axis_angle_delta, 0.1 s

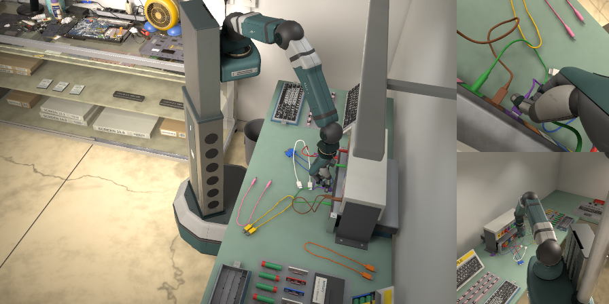R 208 -608 66, 46 -39 -80, -61 52 -60, 0, tips 46 50 117, 20 48 120, 5 40 64. Base. Camera -495 -1497 1255, 24 68 -69, 95 -32 0

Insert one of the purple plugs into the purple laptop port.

position: 0.7 -0.6 -0.1; rotation: -0.47 0.01 0.88 0.3; thumb: -1.3 -0.1 0.3; index: 0.0 -0.3 -0.1; middle: 0.0 0.0 0.0
base: 0.0 0.0 0.0
